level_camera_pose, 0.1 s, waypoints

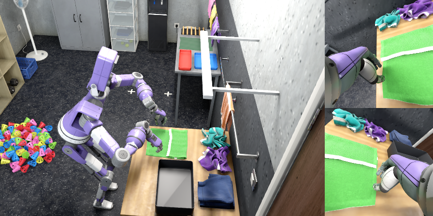R -14 1531 1337, -5 99 16, 89 12 -45, 29, tips 15 25 124, 21 69 125, 4 68 125, -13 69 121. L 14 1531 1577, -8 99 -14, -96 -12 -26, 29, tips 15 -25 124, 21 -69 126, 4 -68 125, -12 -69 121. Base. Camera 2391, 1 66 75, 100 -2 0
R497883584495599516589512455029t500500500i500500500m500500500r500500500 L504883644492599486404488474029t500500500i500500500m500500500r500500500 B500500500

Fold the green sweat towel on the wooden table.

R492885587496599510594507467029 L499885644494599491401493488029 B500501500
